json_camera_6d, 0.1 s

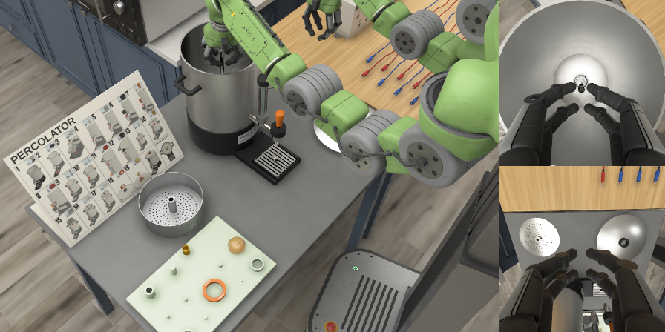R 209 -397 1516, -1 59 81, 75 54 -39, 12, tips 19 -14 146, 18 14 147, -18 14 147, -18 -14 146. L -71 -293 1376, -5 35 94, 99 -11 9, 16, tips 18 15 147, 18 -17 147, -18 -12 146, -18 12 146. Base. Camera 1256, 1 -59 -81
{"right": {"position": [0.209, -0.397, 1.516], "rotation": [0.665, -0.600, 0.444, 0.747, 0.542, -0.386], "gripper": 0.012, "thumb": [0.019, -0.014, 0.146], "index": [0.018, 0.014, 0.147], "middle": [-0.018, 0.014, 0.147], "ring": [-0.018, -0.014, 0.146]}, "left": {"position": [-0.071, -0.293, 1.376], "rotation": [-0.138, -0.931, 0.338, 0.989, -0.113, 0.093], "gripper": 0.016, "thumb": [0.018, 0.015, 0.147], "index": [0.018, -0.017, 0.147], "middle": [-0.018, -0.012, 0.146], "ring": [-0.018, 0.012, 0.146]}, "base": [0.000, 0.000, 0.000]}

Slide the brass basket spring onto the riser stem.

{"right": {"position": [0.209, -0.397, 1.516], "rotation": [0.665, -0.601, 0.444, 0.747, 0.542, -0.386], "gripper": 0.012, "thumb": [0.019, -0.014, 0.146], "index": [0.018, 0.014, 0.147], "middle": [-0.018, 0.014, 0.147], "ring": [-0.018, -0.014, 0.146]}, "left": {"position": [-0.071, -0.293, 1.376], "rotation": [-0.138, -0.931, 0.338, 0.989, -0.113, 0.092], "gripper": 0.016, "thumb": [0.018, 0.016, 0.147], "index": [0.018, -0.017, 0.147], "middle": [-0.018, -0.016, 0.147], "ring": [-0.018, 0.015, 0.147]}, "base": [0.000, 0.000, 0.000]}
